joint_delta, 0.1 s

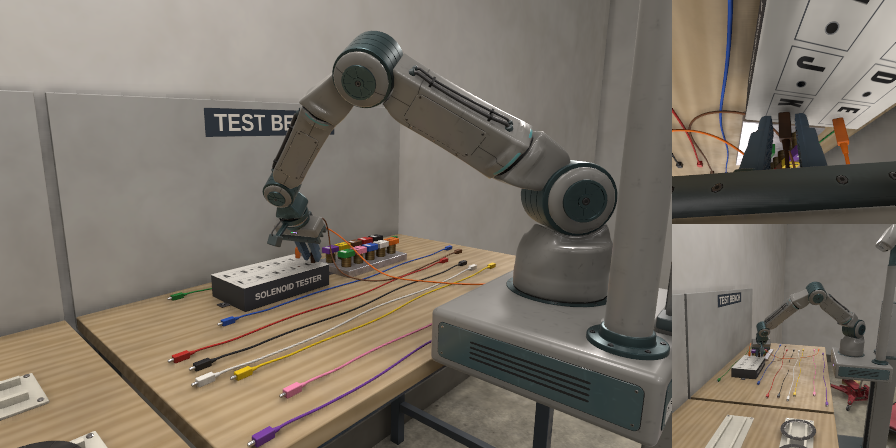R joints -45 53 -38 94 -7 39 95, 626 59 77, 19 -53 -83, 94 34 0, 21. Torso joints 561. Base. Camera -201 786 377, 70 -69 -20, -70 -71 -1

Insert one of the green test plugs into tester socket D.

R496494498500499507500505
